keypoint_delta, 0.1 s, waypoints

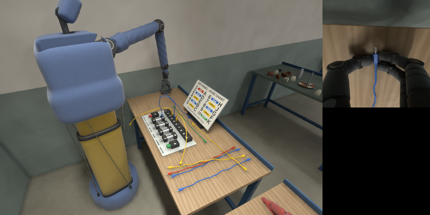R 35 994 1751, 1 100 0, 93 -1 37, 10, tips 0 -18 159, 15 15 160, -15 13 160. Base. Camera 1847, -1 57 82, 100 2 0

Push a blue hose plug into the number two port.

R500503500495499498503499502t500497500i500502500m500497500 B500500500
